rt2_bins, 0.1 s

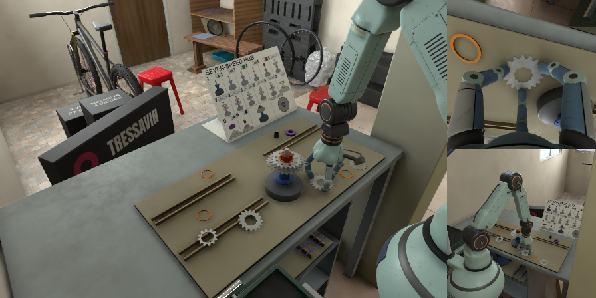R 367 -110 847, 1 0 -100, 30 95 0, 56, tips 0 -32 147, 34 20 146, -31 20 147. Base. Camera -4 570 1490, 65 -50 -58, -63 -77 -4

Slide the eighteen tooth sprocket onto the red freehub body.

0 128 128 128 128 128 128 181 128 136 124 118 123 122 138 122 122 128 128 128
